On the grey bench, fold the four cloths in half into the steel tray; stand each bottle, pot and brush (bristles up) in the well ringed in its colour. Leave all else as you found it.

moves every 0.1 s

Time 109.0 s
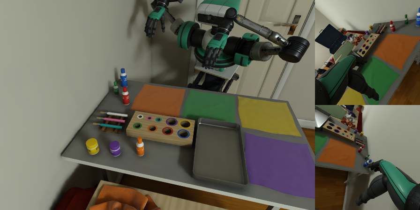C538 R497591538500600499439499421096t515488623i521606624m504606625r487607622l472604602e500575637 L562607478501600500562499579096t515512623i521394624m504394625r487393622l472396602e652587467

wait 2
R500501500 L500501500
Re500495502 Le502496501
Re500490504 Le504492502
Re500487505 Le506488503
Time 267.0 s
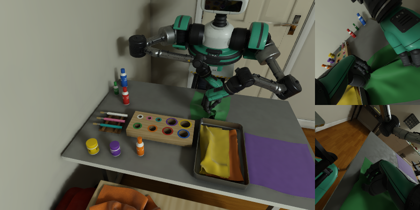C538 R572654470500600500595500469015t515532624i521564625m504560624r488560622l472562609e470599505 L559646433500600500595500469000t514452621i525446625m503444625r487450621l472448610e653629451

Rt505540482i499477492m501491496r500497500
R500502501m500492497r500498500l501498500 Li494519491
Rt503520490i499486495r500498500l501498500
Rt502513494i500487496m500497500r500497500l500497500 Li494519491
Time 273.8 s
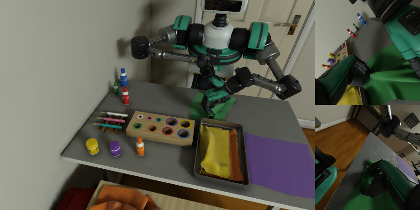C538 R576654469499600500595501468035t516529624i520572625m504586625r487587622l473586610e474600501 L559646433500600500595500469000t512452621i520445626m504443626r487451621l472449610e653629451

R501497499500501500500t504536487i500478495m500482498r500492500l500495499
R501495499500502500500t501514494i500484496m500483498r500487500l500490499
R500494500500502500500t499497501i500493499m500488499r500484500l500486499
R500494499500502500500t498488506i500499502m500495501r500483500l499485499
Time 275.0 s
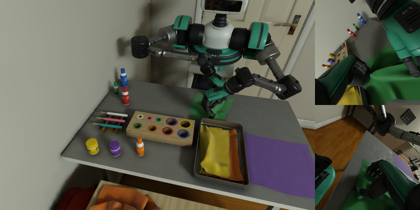C538 R576651467500600500593501462053t515513625i521581625m504581626r487580622l472583610e474599501 L559646433500600500595500469000t512452621i520445626m504443626r487451621l472449610e653629451

hold
hold
R500501500
R500502500
R500503500
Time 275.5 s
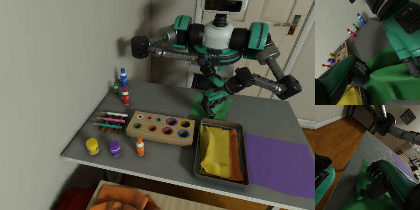C538 R576651467500600500593501462055t515512624i521581625m504582626r487582622l472584610e474599501 L559646433500600500595500469000t512452621i520445626m504443626r487451621l472449610e653629451

R500503501
R500503501
R500503500
R500503500
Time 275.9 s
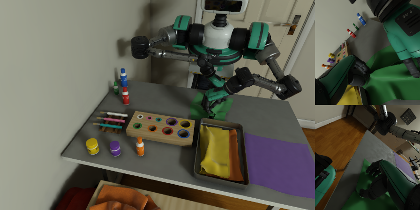C538 R576653467500600500593501462055t515512624i521581625m504582626r487582622l472584610e474600501 L559646433500600500595500469000t512452621i520445626m504443626r487451621l472449610e653629451

R500503500
R500503501
R500503500
R500503500
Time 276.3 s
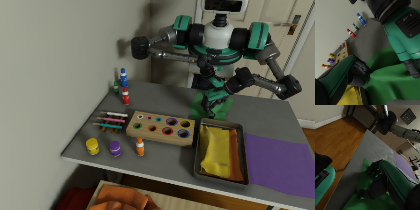C538 R576654467500600500593500462055t515511624i521581625m504581625r487582622l472584610e474600501 L559646433500600500595500469000t512452621i520445626m504443626r487451621l472449610e653629451

hold
Rm500501500
Rt500501500
Ri501501500
Rt501501500
Rt501503500i500499500m500499500r500498500
Rt500508500i500493500m500493500r500493500l500494500
Rt500512500i500488500m500489500r500488500l500490500
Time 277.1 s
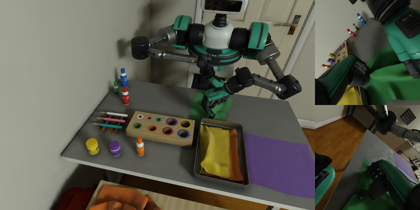C538 R576654467500600500593500462053t515512624i521581625m504581625r487580622l472582610e474600501 L559646433500600500595500469000t512452621i520445626m504443626r487451621l472449610e653629451

R500503501500500500500t500512500i500488500m500488500r500488500l500490500
Rt500511500i500491500m500489500r500494500l500490500
Rt501500500i500502500m500496501r500495500l500496500
R500502500t501505499i500496499m500499500l500496499
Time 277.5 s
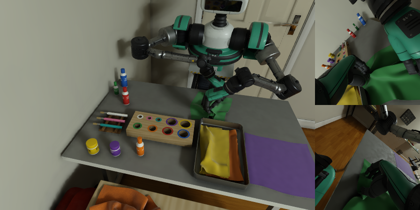C538 R576654467500600500593500462038t514518625i521575626m504567625r487569622l472570610e473600501 L559646433500600500595500469000t512452621i520445626m504443626r487451621l472449610e653629451

Rt502522495i500487497m500496498r500496500l500497499
R500502500t504536489i499479495m500492497
Rt505539485i499478494m500490497r500498500l500498500
R500501500i500485496m500491498r500496500l501496500
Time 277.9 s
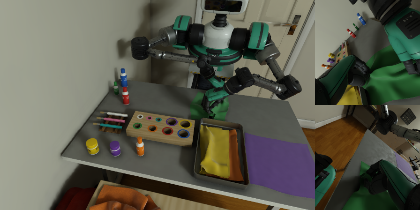C538 R576654467500600500593500462000t517545618i520559622m504560623r487565622l472567609e474601501 L559646433500600500595500469000t512452621i520445626m504443626r487451621l472449610e653629451

R500501500t501512495i500489497r500494500l501494500
R500502500t500506498i500491498m500495499r500494500l500494500
R499503500t500500501i500494499m500497500r500495499l500495500
Rt499496502i500496500m500498500r500496499l500496500
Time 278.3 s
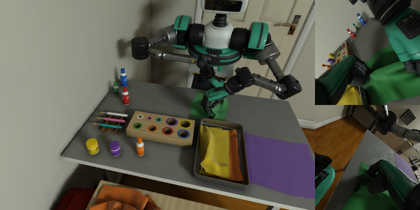C538 R576654467500600500593500462000t517545619i521559624m504558624r487558622l472560609e474601501 L559646433500600500595500469000t512452621i520445626m504443626r487451621l472449610e653629451

Rt499494503i500498500m500498500
Rt499494503i500499501m500499501r500498500
R499503501t499494503i500500501l500499500
Rr500498500l500499500
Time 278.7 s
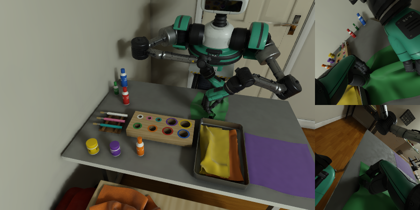C538 R577654467501600500593499462005t516537623i521558624m504557625r487555621l472557609e474601501 L559646433500600500595500469000t512452621i520445626m504443626r487451621l472449610e653629451

Rm500499500r500498500l500498500
Rt499495501i500502501m500501501r500500501l500500501
Rt499482504i500515504m500516504r499516504l497512503
Rt499462503i500534503m500537503r499535504l496534500
Rt500455500i500541501m500542502r500546499l499540495
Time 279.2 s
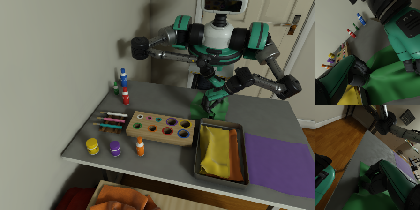C538 R576654467500600500593499462014t515532625i521560626m504562626r487563624l470564611e473600501 L559646433500600500595500469000t512452621i520445626m504443626r487451621l472449610e653629451

Rt500456495i500542496m500536499r501535497l502527494
Rt501468492i501539491m501531496l503512495
R502506499t501478492i501527490m501534494r501507498l502509495
Ri501518492m500533494
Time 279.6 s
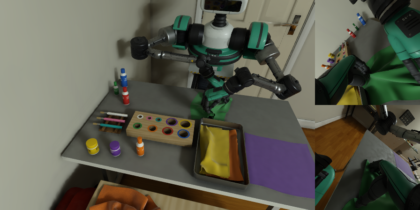C538 R576654467501600499593499462096t516480620i521613621m504600625r487606623l471600605e473601501 L559646433500600500595500469000t512452621i520445626m504443626r487451621l472449610e653629451

Rt500502501i501500500m500525494
Rt499510504i500490505m500509497
Rt499511505i500488506m500490504
R500501500m500484506
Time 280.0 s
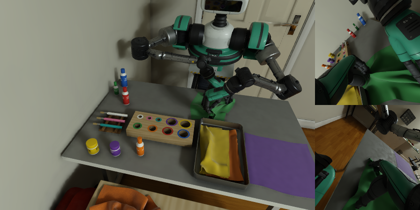C538 R576655467500600500593500462096t515483621i521612622m504620621r488606622l472605602e474601501 L559646433500600500595500469000t512452621i520445626m504443626r487451621l472449610e653629451

Rt500506502i500493503m500486504
R500503500i500494502m500489503
R500503500t500505502i499494502m500488503
R500503500m500488503
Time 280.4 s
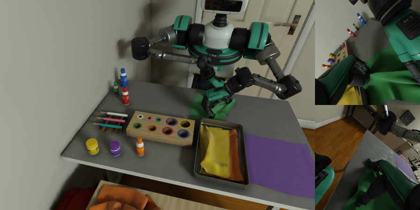C538 R577654467501600499593499462096t515486622i521606624m504613624r488606622l472605602e474601501 L559646433500600500595500469000t512452621i520445626m504443626r487451621l472449610e653629451

Rt500505502m500487503
R500503500t500505502m500486502
Rt500505502m500486502
Rm500486502
